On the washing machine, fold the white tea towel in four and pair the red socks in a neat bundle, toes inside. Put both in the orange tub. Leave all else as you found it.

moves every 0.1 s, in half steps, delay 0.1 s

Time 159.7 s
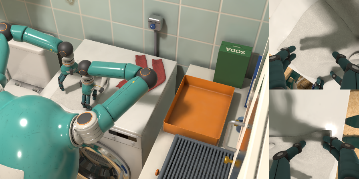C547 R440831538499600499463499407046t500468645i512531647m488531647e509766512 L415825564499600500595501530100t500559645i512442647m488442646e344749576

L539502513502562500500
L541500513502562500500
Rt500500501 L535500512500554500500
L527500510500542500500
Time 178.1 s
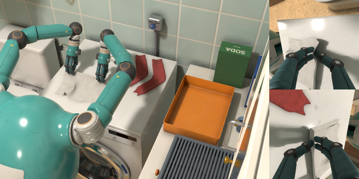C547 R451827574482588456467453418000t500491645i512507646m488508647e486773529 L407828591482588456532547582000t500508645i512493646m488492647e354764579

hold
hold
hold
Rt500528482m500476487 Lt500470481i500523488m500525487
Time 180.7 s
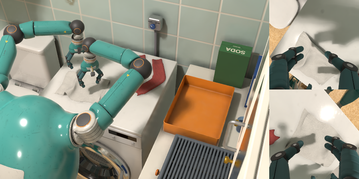C547 R436815557490599496405489472057t500462646i512536647m488537647e502753515 L419816592489599496596512527057t500538645i512464647m488463647e353753577

R435520483499562488500e440478534 L532518470501560488500
R441518488501556490500e440478530 L530514474501554490500
R455514491501542492500e454488523 L523512478499540492500
R470510494500528496500e467494516 L515510485500526494500
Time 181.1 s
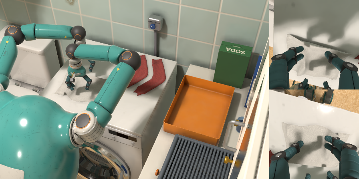C547 R423819553498600500401499516057t500462646i512536647m488537647e490748522 L426819586497600500598503483057t500538645i512464647m488463647e354755577

R486504497500514498500 L508504493500514496500
hold
hold
hold
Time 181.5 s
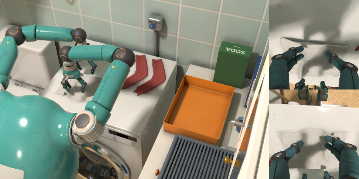C547 R419821552501600500404501529057t500462646i512536647m488537647e486747524 L429820584500600500595500470057t500538645i512464647m488463647e354756578

R503518508502502502500 L502522500
R503536514504502502500 L502542500498498502500
R503542514 L502548500496498502500
R503536510502500500500 L502540500
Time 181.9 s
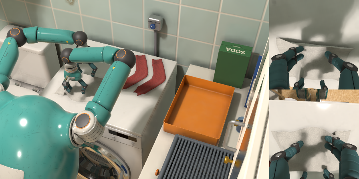C547 R419825554500600501405500530057t500462646i512536647m488537647e486749524 L429826584499600499596500471057t500538645i512464647m488463647e355759578

R502532504 L500534498
R500526502 L500528498
R500516500 L500516500
hold
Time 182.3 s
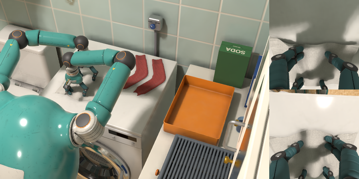C547 R419831555500600502405499530057t500462646i512536646m488536647e486753526 L429832583499600498596500471057t500538645i512463646m488463647e356762579

Rt500501500
hold
Rt500505500i500496501m500496500 Lt500496500i500504500m500504500
R502508500m500495500 L500508502t500495500i500505500m500505500
R502510502t500505500i500495501m500495500 Lt500495500m500505500
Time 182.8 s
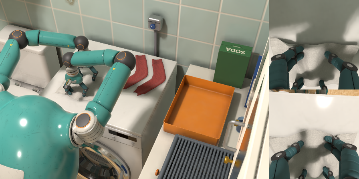C547 R419831555499600503405499530054t500464646i512535646m488535647e486753526 L429832583499600499596501471055t500536645i512464646m488464647e356762579

Rt500506500i500495500m500495500 Lt500495500i500505500m500505500
R504510500i500495500m500495500 Lt500495500m500505500
Rt500506500i500495500m500494500 Lt500495500i500504501m500505500
Rt500506500 Lt500495500i500504501m500505500
